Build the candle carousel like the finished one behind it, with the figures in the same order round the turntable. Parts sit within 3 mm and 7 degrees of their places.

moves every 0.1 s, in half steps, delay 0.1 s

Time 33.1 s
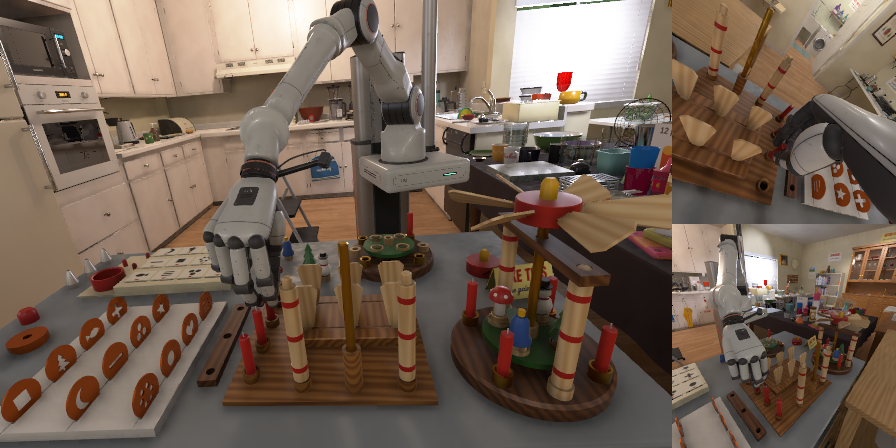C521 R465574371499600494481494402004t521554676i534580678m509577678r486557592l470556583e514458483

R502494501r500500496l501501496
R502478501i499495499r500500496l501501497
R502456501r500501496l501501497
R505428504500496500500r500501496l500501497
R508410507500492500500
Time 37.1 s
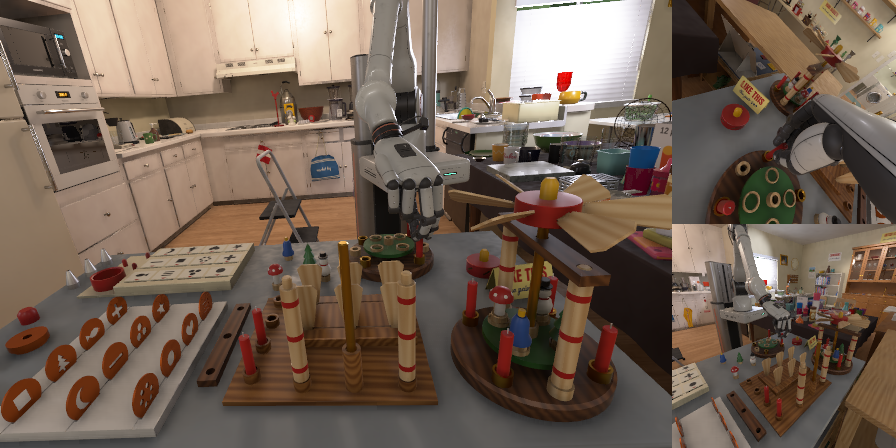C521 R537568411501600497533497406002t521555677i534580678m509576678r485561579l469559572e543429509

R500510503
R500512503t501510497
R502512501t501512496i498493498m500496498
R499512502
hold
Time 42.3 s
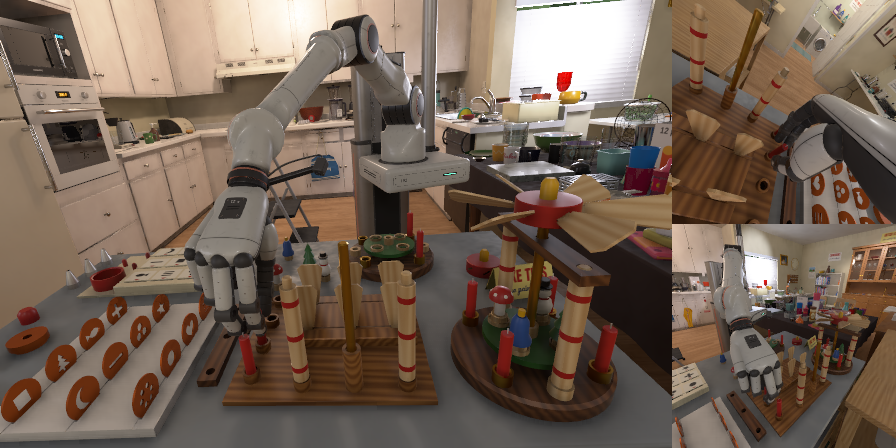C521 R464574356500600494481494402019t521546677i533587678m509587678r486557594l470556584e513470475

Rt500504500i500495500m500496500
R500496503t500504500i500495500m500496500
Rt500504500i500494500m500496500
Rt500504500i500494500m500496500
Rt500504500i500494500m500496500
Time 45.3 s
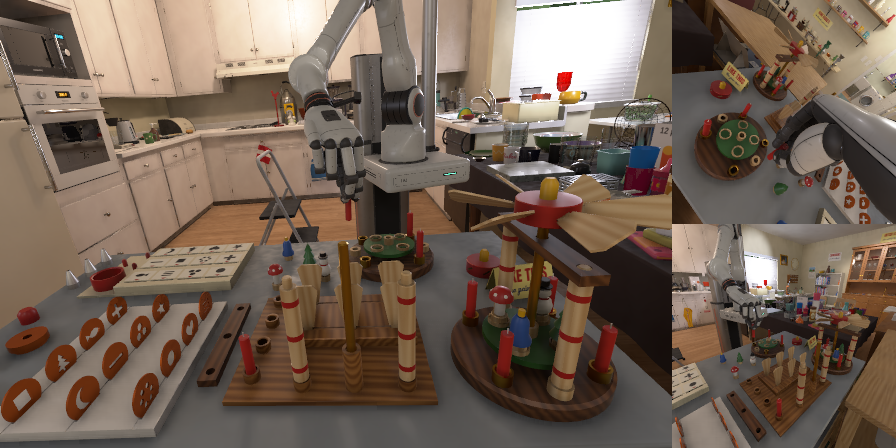C521 R505551434501600494537494407002t521554676i534575678m509579677r486561579l469559572e540425527

R531558556504488495500
R515554529
R505542510504496498500t502510497m500496498
R502524504503498500500t501508498
Rt501507498i499495498m500497499
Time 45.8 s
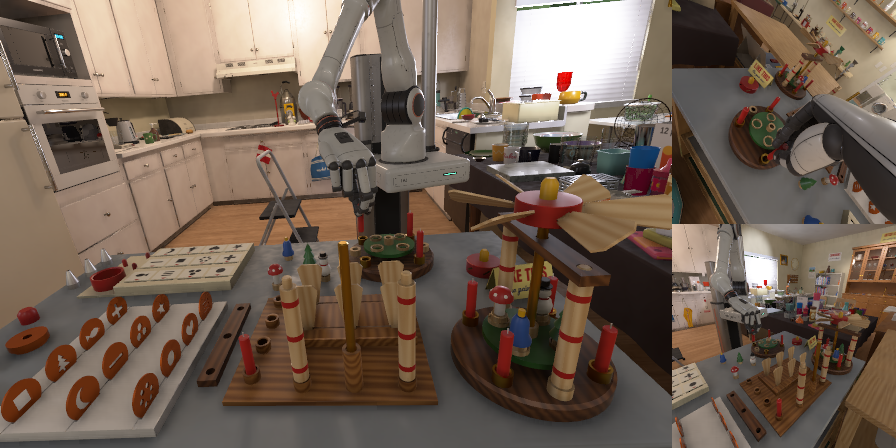C521 R509563441503600496543495410002t521554676i534575678m509579677r486561579l469559572e536426524

hold
hold
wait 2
R500498500
R498498499
hold
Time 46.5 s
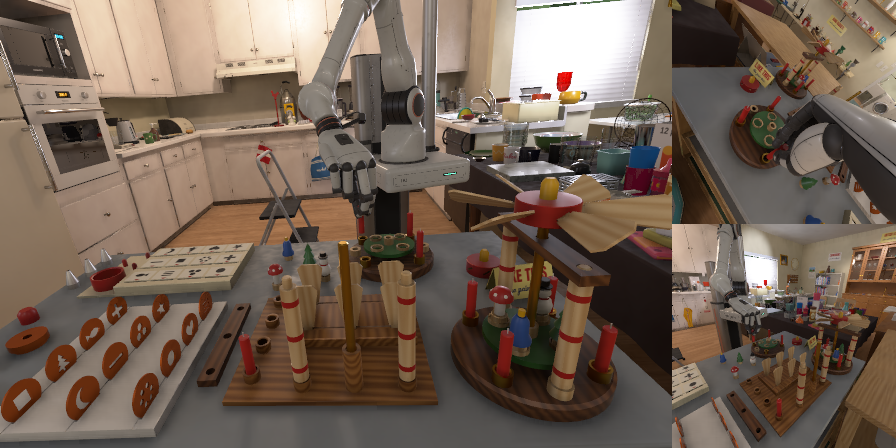C521 R509563441502600496543495410002t521554676i534575678m509579678r486561579l469559572e536426524

hold
R502500501
hold
R503502500
R501504498502500501500
R501508498
R503508500504500501500
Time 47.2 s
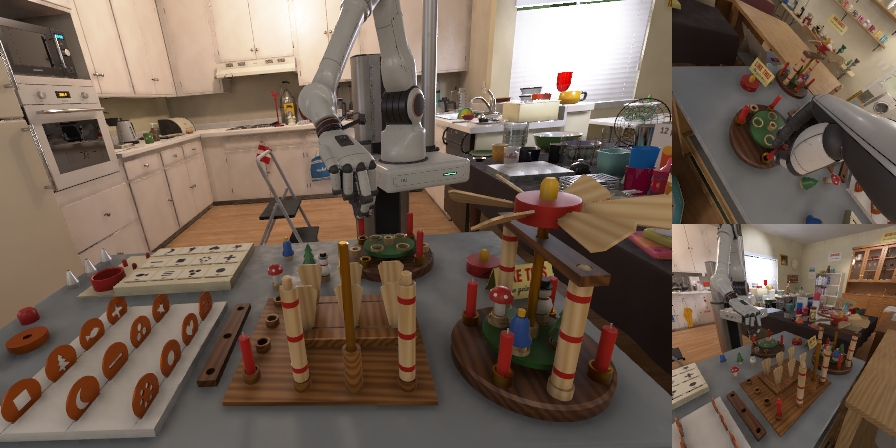C521 R509564441502600496543496410002t521554676i534575678m509579678r486561579l469559572e536426523

R503508500
R501508498
R500510500
R502510501
R502510501
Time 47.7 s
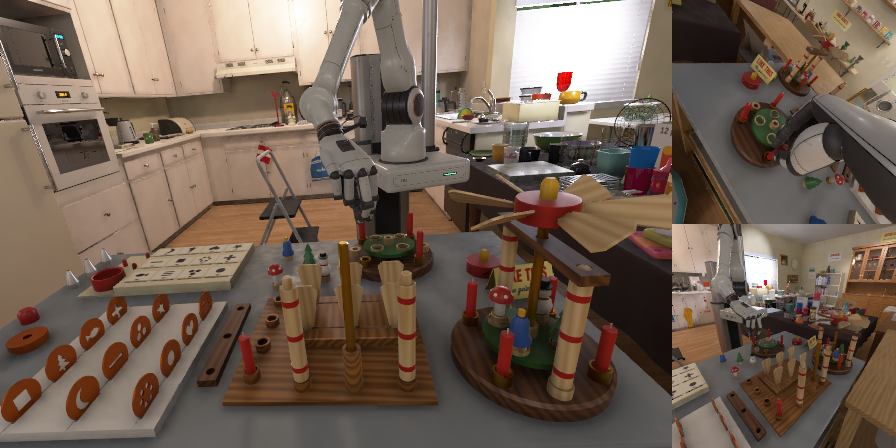C521 R509567441502600498543498410002t521554676i534575678m509579678r486561579l469559572e534427521

R502510501t502508498i498495498
R500512503
R499512502t503509498i498494498m499496498
R500514500t503510497m499495498
R500514500t503511496i498493497
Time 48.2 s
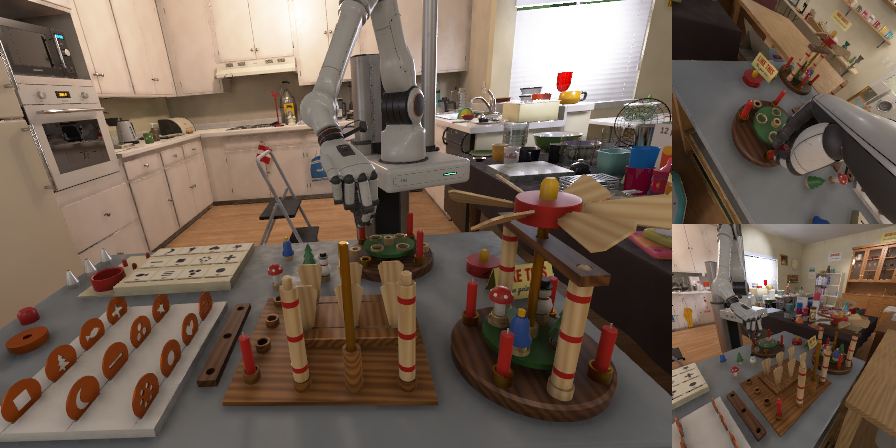C521 R509570441502600498543498410002t521554676i534575678m508579677r486561579l469559572e533428519

R502512501
R500498500t502511497
R502498501
hold
hold
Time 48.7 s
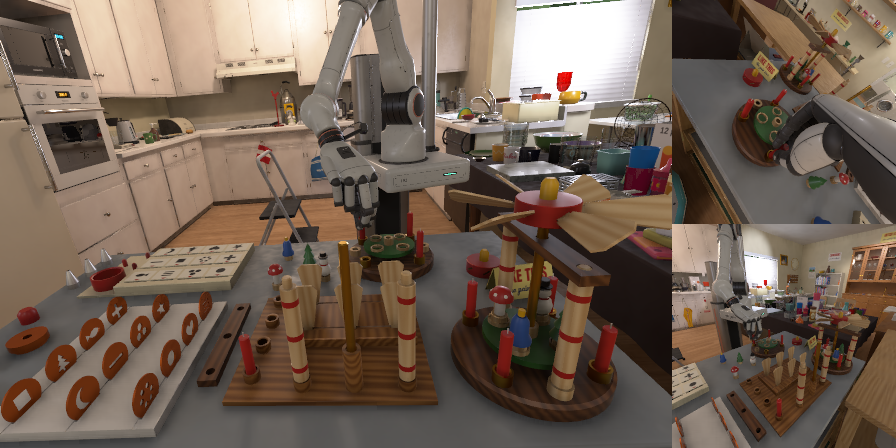C521 R509570441502600498543498410002t521554676i533575678m508579677r486561579l469559572e533428519

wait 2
Rt502510497
R499502502t501504499i499497499m500498499
Rt500499500i500501500m500501500
Rt500499500
R502500501t500498500i500502500m500502500
R502496501t500498500i500502500m500503500
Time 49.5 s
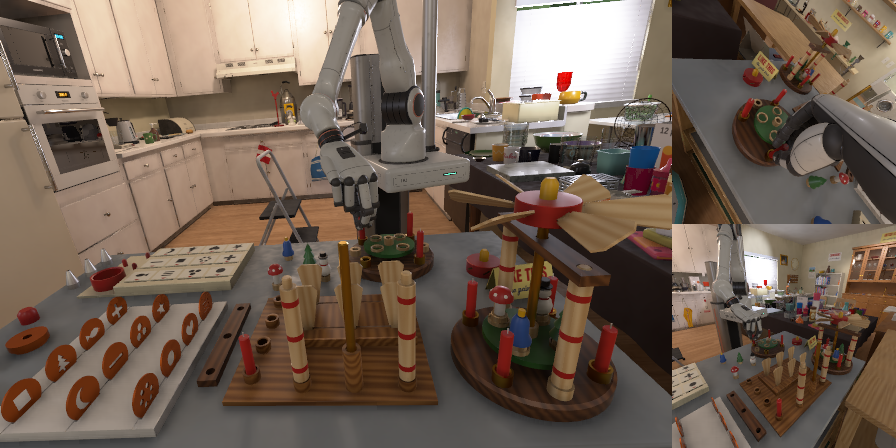C521 R509571441502600498543498410005t521552677i534577678m508580677r486561579l469559572e533428519

R502482501t500496500i500504500m500504500
R500464500t500491500i501514500m500511500r500497504l501498505
R497448500i500512500m500509500r500497509l500498504
R495442496500502500500i500508500m501505500r500498506l501497508
R489444479500504500500r500499503l500499504
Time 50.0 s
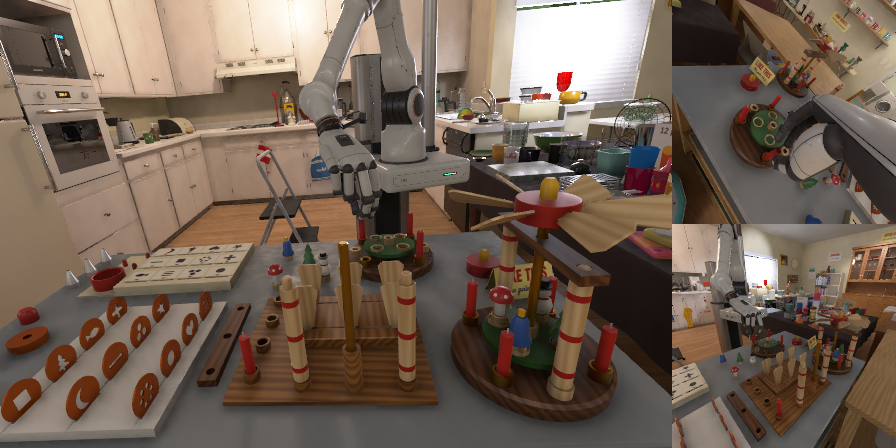C521 R508560440501600498542497409026t521543677i534590678m509591677r486558587l469557577e538425525

R482448457500508500500r500500503
R467458428500512500500l501500502
R457470406500514500500r500500503l501500502
R452484397498516499500r500500503l501500502
R450492390497520500500r500500503l500500503
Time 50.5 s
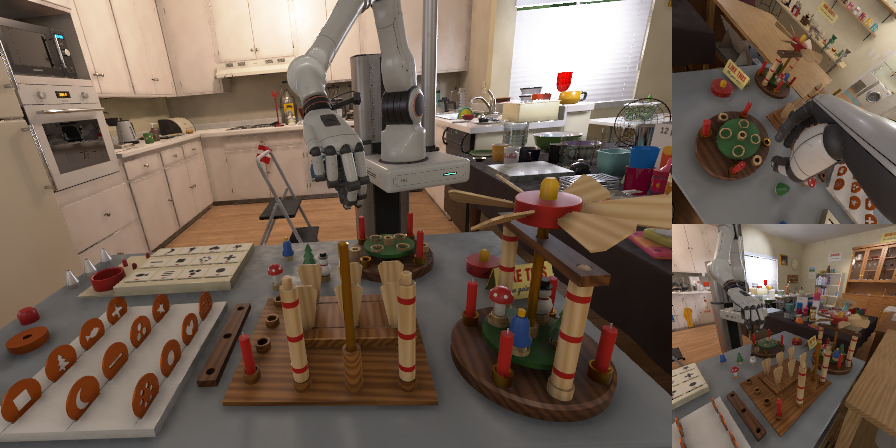C521 R499550420502600498532497405026t521543677i534590678m509590677r486558590l470556581e534428518

R452500391496520502500r500500503
R452500388496522502500r500499502
R451502393496524502500l501500501
R450502390495524503500
R452504391495522503500
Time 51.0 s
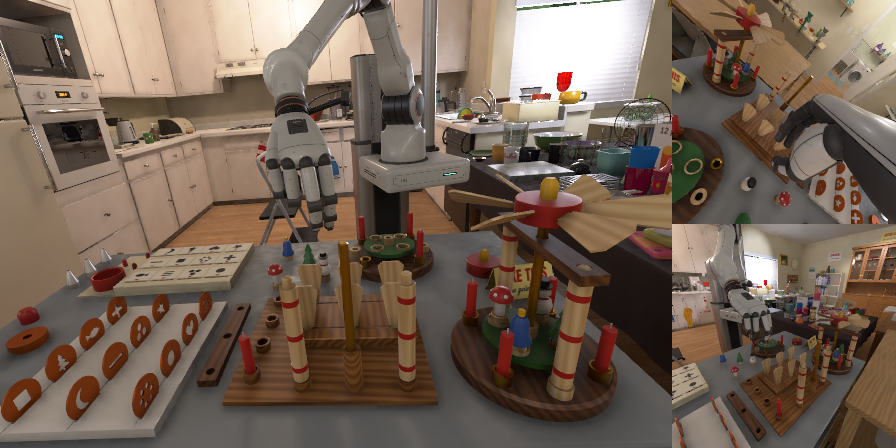C521 R485551390502600498512497401026t521543677i534590678m509590677r486557594l470556584e525438500

R452504391495522503500
R450504390495524503500
R452504394495522503500
R455508397495518503500
R455514399495518503500
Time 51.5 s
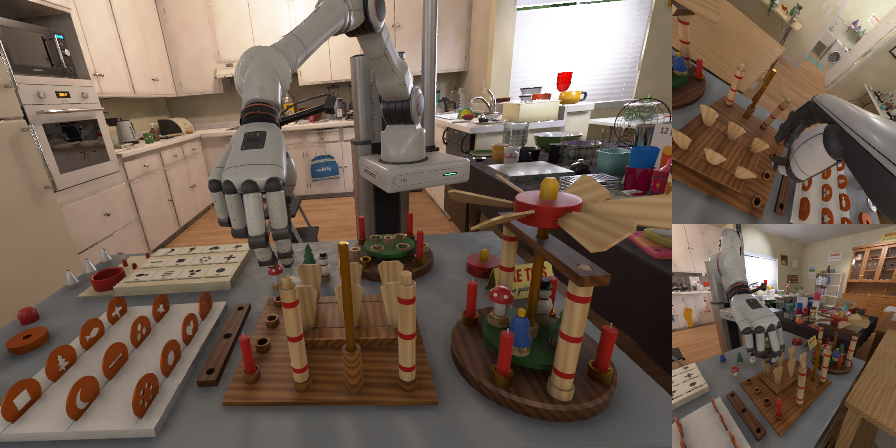C521 R472553361501600496492497400026t521543677i534590678m509590677r486557594l470556584e518457482

R462524413495514503500
R470530428495510503500
R476538442495508503500
R485546463496506505500
R492552482497504503500
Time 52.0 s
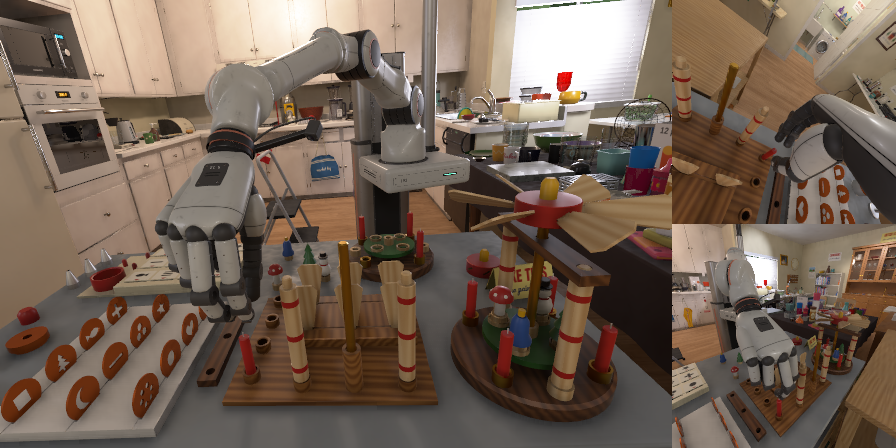C521 R464562343500600496482496402026t521543677i534590678m509590677r486557594l470556584e513482469

R498548493
R498544499
R500536500
R502528501
hold
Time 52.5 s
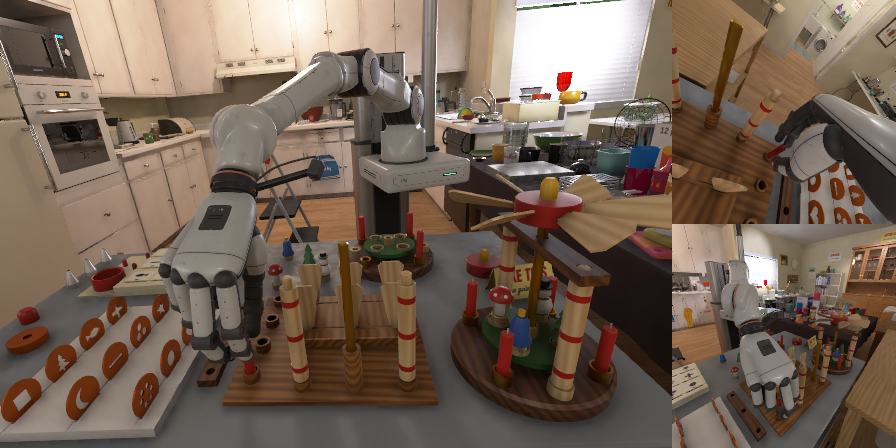C521 R463574341499600495482495402026t521543677i534590678m509590677r486557594l470556584e512488467

hold
hold
R500498503
Rt500505500i500496500m500496500
R502500501
Rt500505500i500496500m500496500
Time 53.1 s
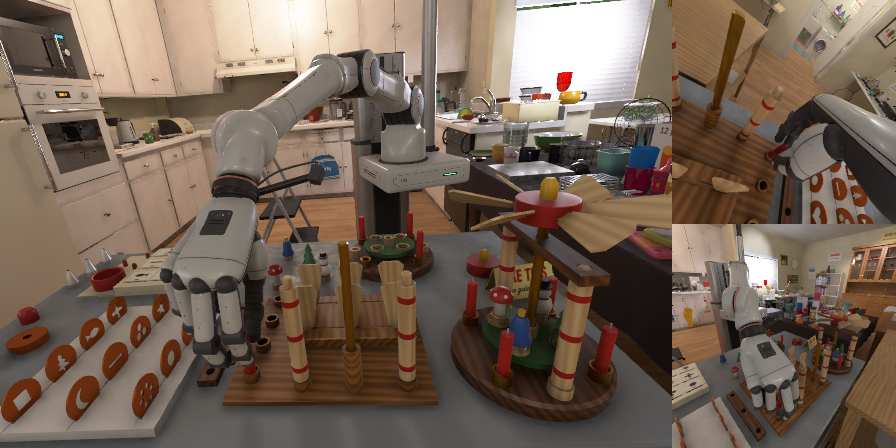C521 R463574341499600494482494402020t521546677i534587678m509587677r486557594l470556584e512489467

Rt500504500i500496500m500496500
R500494503t500504500i500496500m500496500
Rt500504500i500496500m500496500
Rt500504500i500496500m500496500
Rt500504500i500496500m500496500
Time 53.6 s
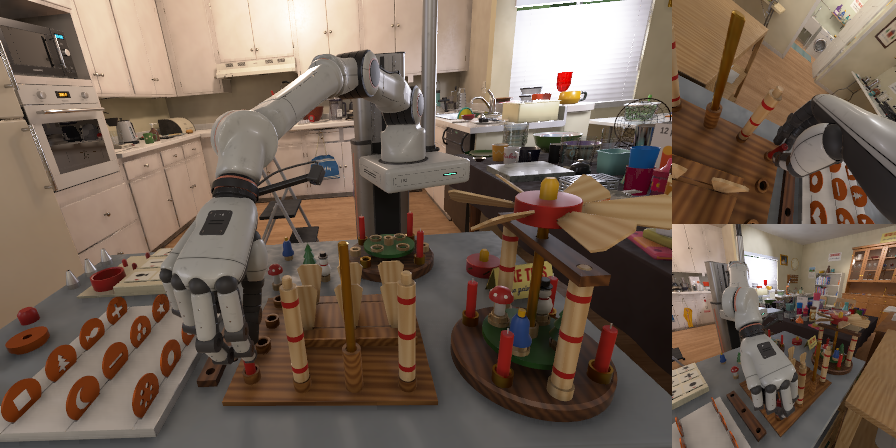C521 R463574341499600494482494402008t521552677i534582678m509582678r486557594l470556584e512489467

R503498503t500504500i500495500m500496500
Rt500499500i499500500m500495500
Rt500504498i499499499m500499499
Rt501510496i499497498m499498498r500501497l500500497
Rt501511497r500500496l501500496
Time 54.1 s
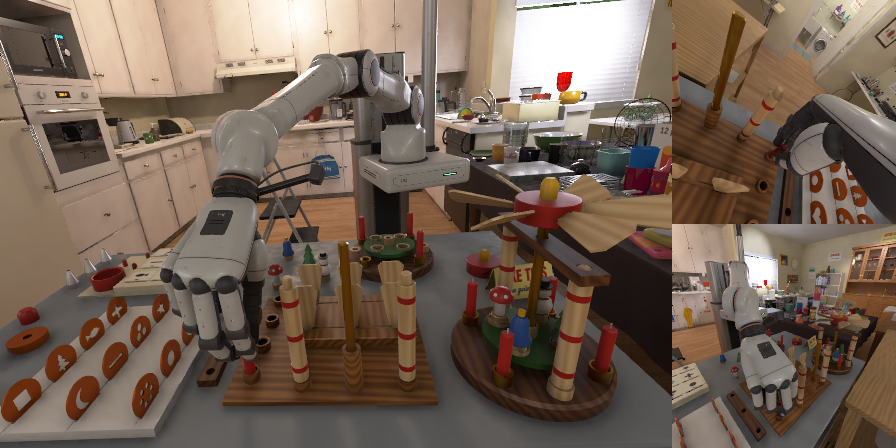C521 R463574341499600495482494402005t521553676i533580678m509579677r486557593l470556584e513488467

Rt501509498r500500496
R500488503t501507498i499495499m500497499r500500496l501501496
R500470503r500500496
R502448504r500500496l500501497
R506426508500498500500r499501496l500501497
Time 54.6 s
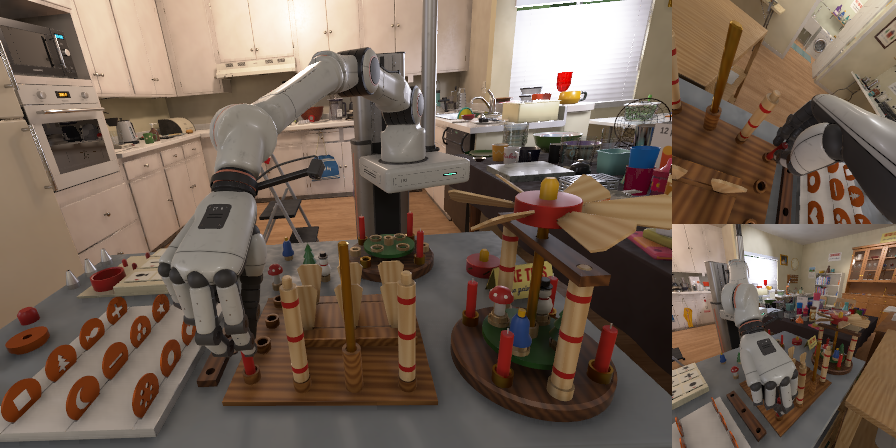C521 R463569341499600494482494402003t521555676i534580678m509579677r486557586l470557578e513486468

R514414520500494500500
R522404538500492500500r500501496l500501497
R535412557500490500500t501508498i499495498l500501497
R546428572500488500500t502509497i499494497m500497498r500501497
R554446584501486498500t502511497m500496498r499502498l500501498
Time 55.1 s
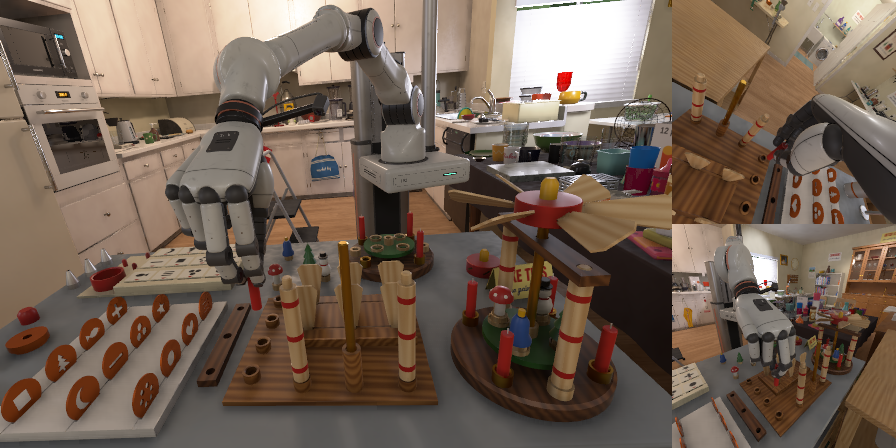C521 R470547352498600493489493401003t521555676i534579678m509578677r486558581l469559573e518461479

R560462595503484497500i498494498
R563474604504484498500t502510497r499502499
R566484606504484498500
R568488608503482497500
R568494608503482497500
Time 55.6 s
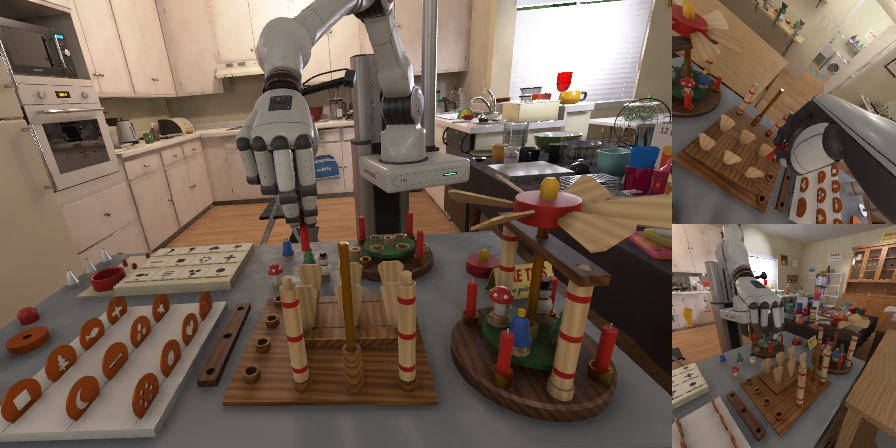C521 R487540379499600492504493400002t521556676i534580678m509578677r485560580l469559572e529438499

R566498606504482498500
R568510605504484498500
R565526602504484498500
R555546589505486497500
R543564569504488495500
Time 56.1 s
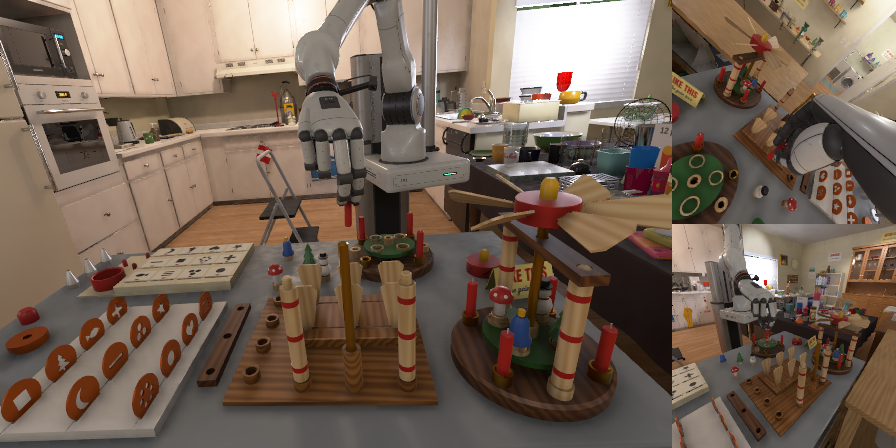C521 R504545405500600493518493402002t521556676i534580678m509578677r485560580l469559572e538428516

R529576546503492497500
R516578527501494498500
R508564512
R502540504501498498500
R502518501
